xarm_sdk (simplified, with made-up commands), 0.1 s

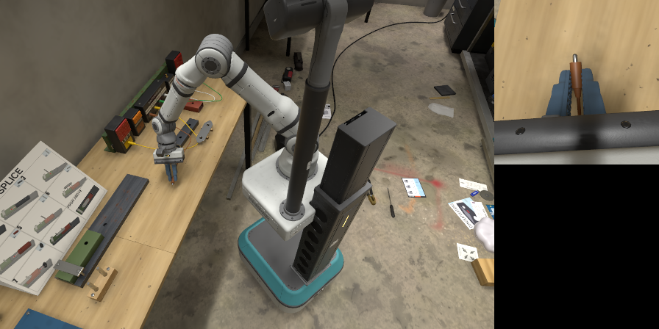R 346 408 47, -38 24 -89, 55 83 -1, 11. Base. Camera -406 578 985, 51 -37 -77, -60 -80 -2
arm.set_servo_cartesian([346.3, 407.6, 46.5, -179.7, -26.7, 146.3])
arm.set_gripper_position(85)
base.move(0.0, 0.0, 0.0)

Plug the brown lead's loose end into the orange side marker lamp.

arm.set_servo_cartesian([363.6, 400.8, 88.3, -179.7, -26.7, 134.3])
arm.set_gripper_position(4)
base.move(0.1, 0.0, 0.0)
